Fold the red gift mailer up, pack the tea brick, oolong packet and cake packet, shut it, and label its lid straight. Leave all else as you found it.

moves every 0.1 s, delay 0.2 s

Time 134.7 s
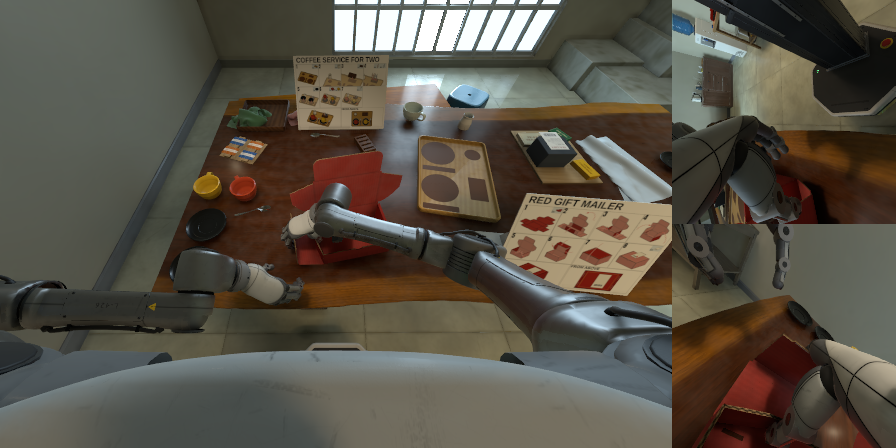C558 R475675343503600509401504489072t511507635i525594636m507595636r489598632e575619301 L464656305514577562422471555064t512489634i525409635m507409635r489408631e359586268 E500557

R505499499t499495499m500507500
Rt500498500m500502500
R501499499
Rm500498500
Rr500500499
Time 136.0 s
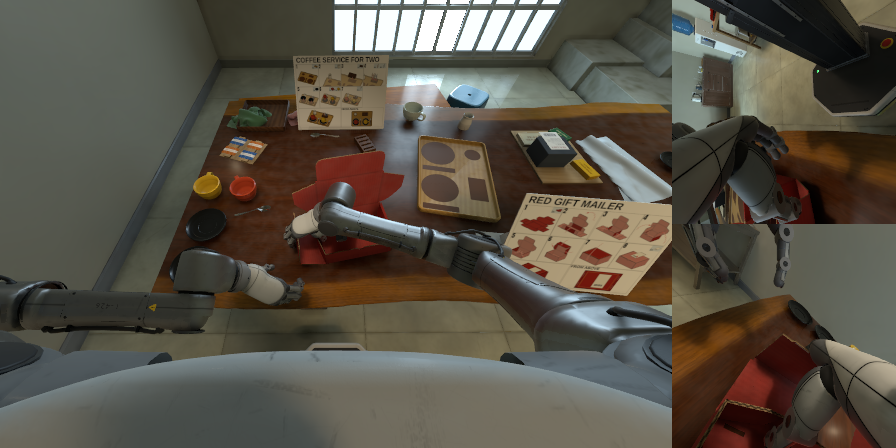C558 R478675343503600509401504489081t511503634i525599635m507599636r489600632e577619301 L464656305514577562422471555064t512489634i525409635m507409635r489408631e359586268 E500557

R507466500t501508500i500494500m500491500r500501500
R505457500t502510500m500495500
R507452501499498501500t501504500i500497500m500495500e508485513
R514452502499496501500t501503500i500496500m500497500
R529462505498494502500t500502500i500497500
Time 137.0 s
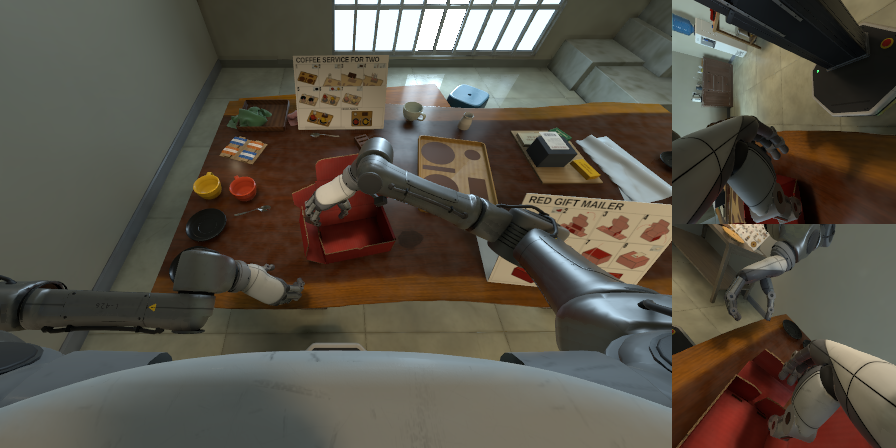C558 R499646348499600508403500478055t513517634i525587635m507588635r489599632e595605307 L464656305514577562422471555064t512489634i525409635m507409635r489408631e359586268 E500557

R548523510499496499500
R542529509499495499500
R531534506500495500500
R521539503500496500500
R514543502500497499500
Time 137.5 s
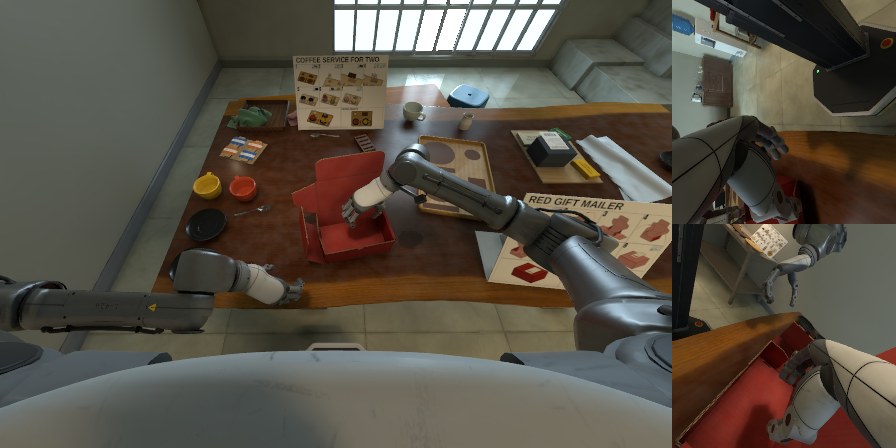C558 R523657353498600507405500469059t513514634i525588635m507588635r489589632e610601301 L464656305514577562422471555064t512489634i525409635m507409635r489408631e358586268 E500557

R510542501501497499500
R506536500
R503529499501498500500
R501522499
R501517499
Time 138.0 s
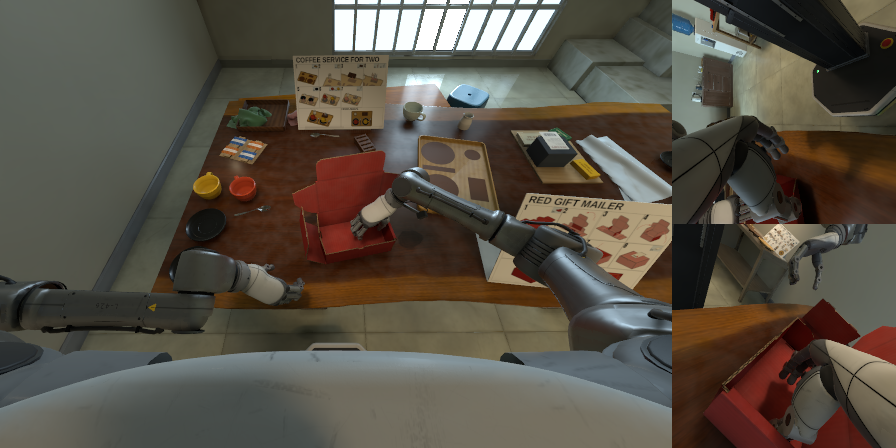C558 R529679354497600506407500464059t513514634i525588635m507588635r489589632e607607298 L464656305514577562422471555064t512489634i525409635m507409635r489408631e358586268 E500557

R500512499
R500508499500501500500
R498508499500505499500
R496508498500510499500
R494508497501512499500i499503501
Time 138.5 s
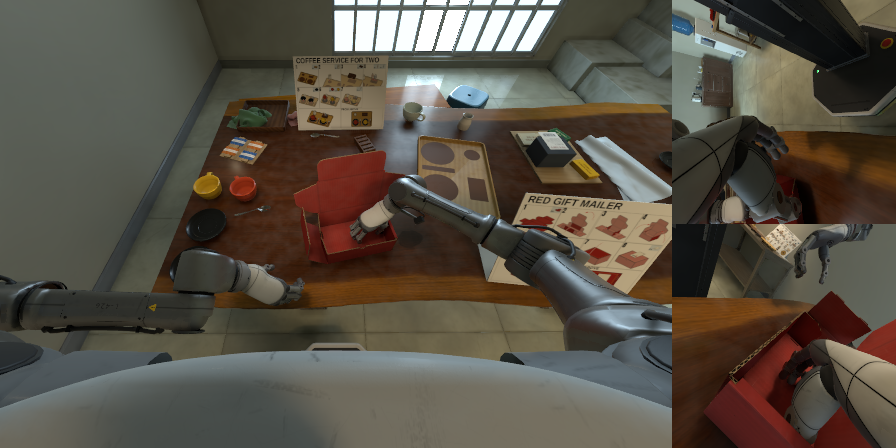C558 R529684355496600506407499464059t512513634i525587635m507588635r489589632e604610298 L464656305514577562422471555064t512489634i525409635m507409635r489408631e358587269 E500557

R493508497501513499500i498506501
R492508498501513499500t501504500i498509501
R491508498501513499500i498512501
R491508497501513500500t501505500i498515502
R492508497501512500500t501505500i499516502
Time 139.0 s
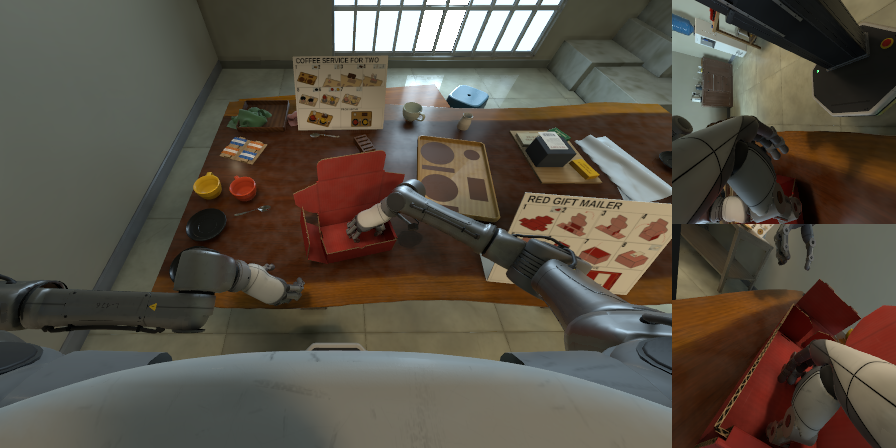C557 R526684355498600506402500481058t512510634i525580634m507588635r489589632e604613295 L464656306514577562422471555064t512489634i525409635m507409635r489408631e358586269 E500557

R494508497500508500500t501506500i499518502
Rt501506500i500520501
Ri501522501
Ri501523500
R498507498t501505500i502523500 L501502501499500499500
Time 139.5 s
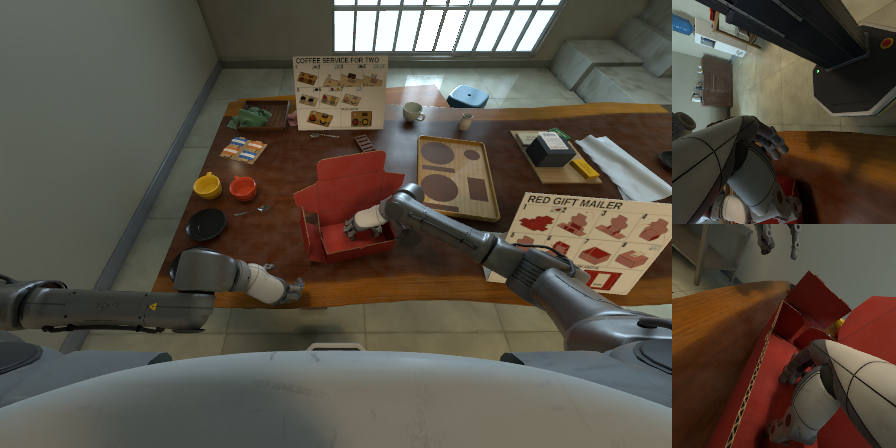C557 R523684354499600507400499496056t512512634i523581635m507588635r489589632e604616291 L464656306514577562422471555064t512489634i525409635m507409635r489408631e358586269 E500557

R500503497i502520499 L506514505498499496500
R503499498i502512499 L512527510496497493500
R509497500500495499500t500503500i500497500m500499500 L516532513495495490500
R514497501500490500500t500507499i499488501m500498500 L519530515495495489500
R515498502500487500500t500512498i499484501m500496499 L520526517497497492500
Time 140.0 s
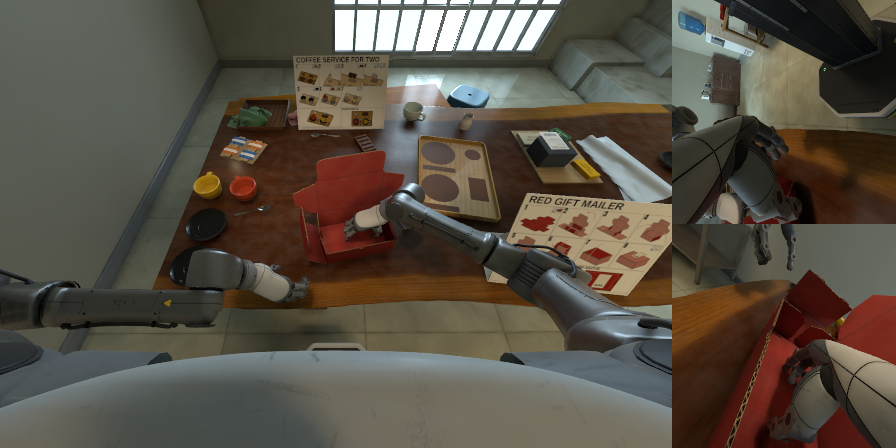C558 R524684354500600507400500497065t513516634i525605635m507588635r489589632e605616290 L467662308517579559419477554064t512489634i525409635m507409635r489408631e361590269 E500557

R513499502500487501500t500511498i499487500 L520522519498498496500
R508504501500492500500t498491501i500495500m500502500 L520517520499499498500
R504509500 L520512519
R502509499t497484501i501500500 L521505514
Rt498488500 L522500511
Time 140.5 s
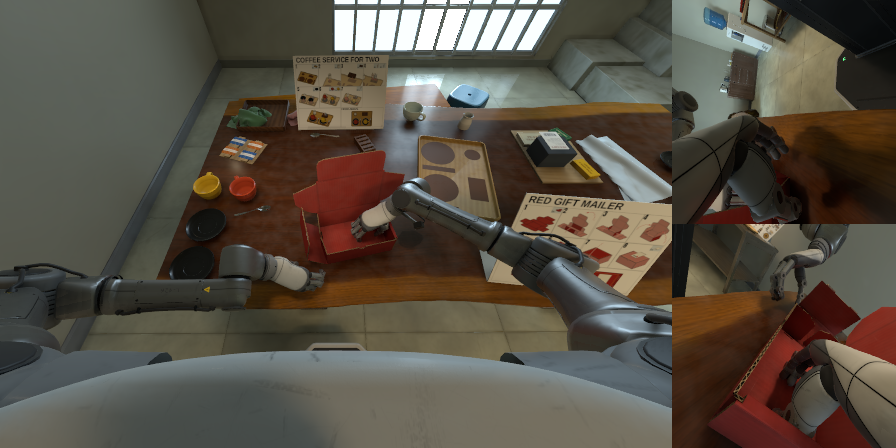C558 R530684355498600507403500477049t514522633i524588635m507586635r489589632e607611294 L478676319524580556414490550064t512489634i525409635m507409635r489408631e370601275 E500557

Rt498488500i501502501 L522494509501498500500
Rt498488500 L522491507502497500500
Rt498488500i501503501 L522488506502496499500
Ri501504501 L523486505502496498500
Ri501505501 L523487505501497496500
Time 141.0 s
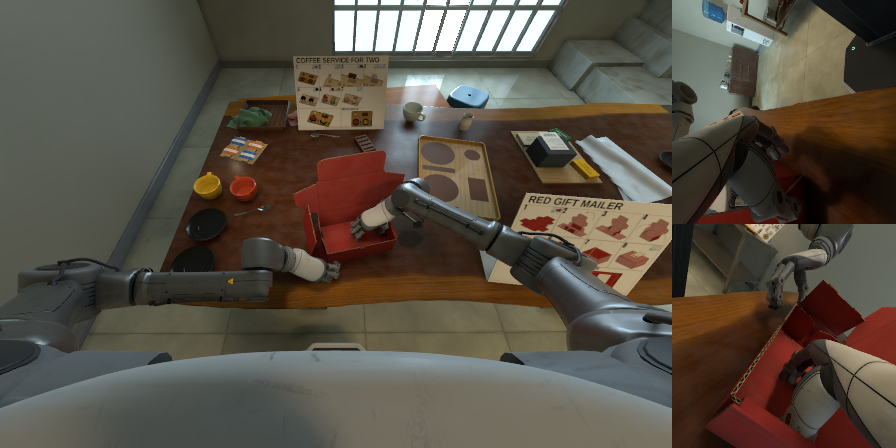C558 R529684355498600507403499477056t513515634i525586635m507588635r489589632e606612295 L490675324522579558413490548064t512489634i525409635m507409635r489408631e379608281 E500557

Rt499491499 L520488504500499495500
Ri501506501 L512486503499500494500
L504483501499500493500
Ri501507501 L501488500
Rt499493500
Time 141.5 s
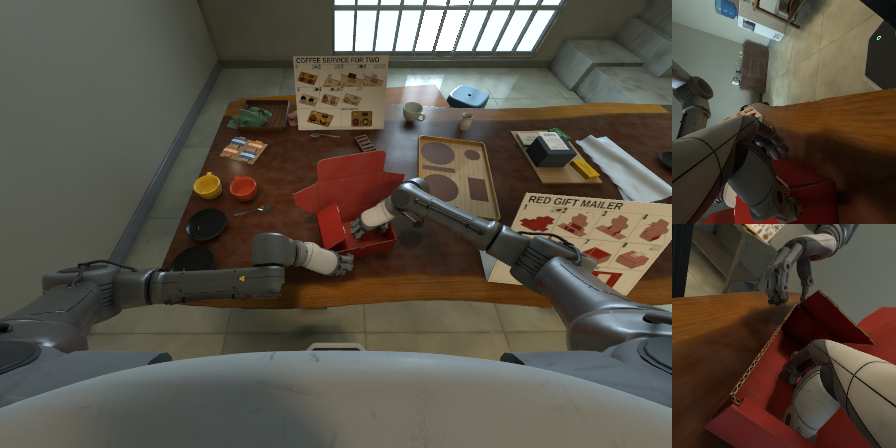C558 R529684355497600507403499477059t512512634i525586635m507588635r489589632e606612295 L499667327527577559410497544064t512490634i525409635m507409635r489408631e384612281 E500557

Ri501508501 L501499500
Ri501509502
Ri501509501 Lt500499501
Rt499494499i501510501
Rt499496499
Ri501511500 L501500501t500499500
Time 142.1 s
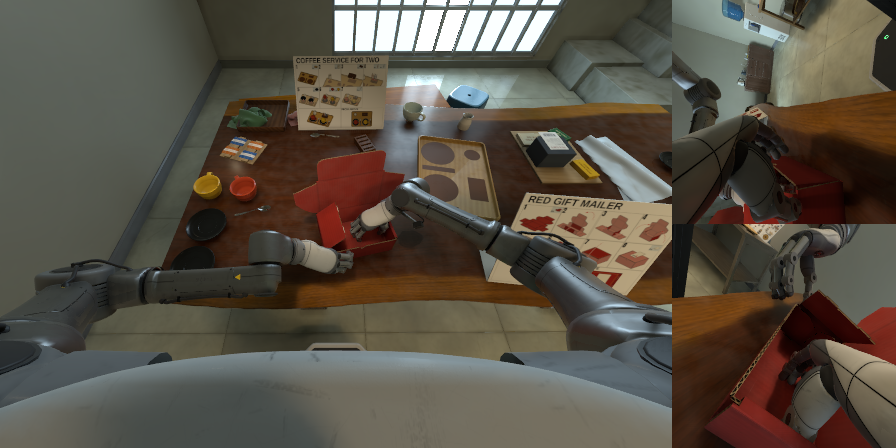C558 R529684355497600507403499477060t512510635i525585636m507588635r489589632e606611295 L498665327529576558410500544065t512490634i525409635m507409635r489408631e382611281 E500557

Rt499496499i501512500
hold
Rt499496499i501512501
Rt499496499i501513501
L503498500t500500499
Ri501514500 L505493500
L506492501
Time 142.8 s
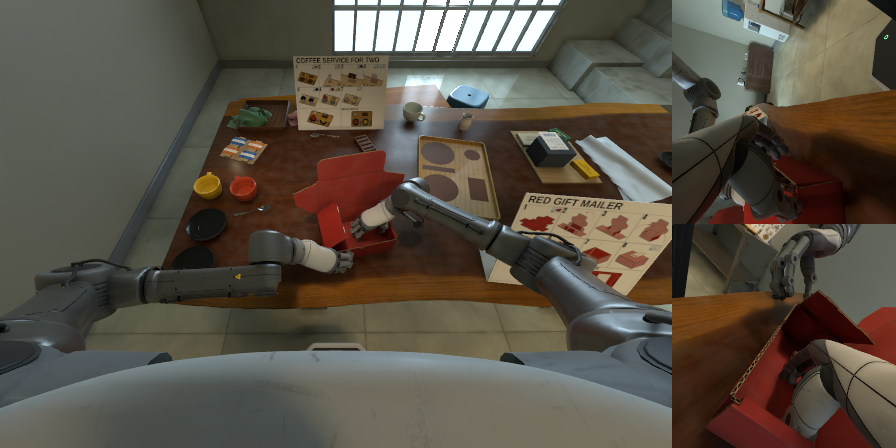C558 R529684355498600507403499477058t512513634i525586635m507588635r489589632e606611295 L498665327529576559410500544064t512489634i525409635m507409635r489408631e383611281 E500557

Ri502515500 L508496502
Ri502515500 L508500502
Ri502516500 L506501501
Rt499494499 L504502500
Ri502517500 L504504500t500498501
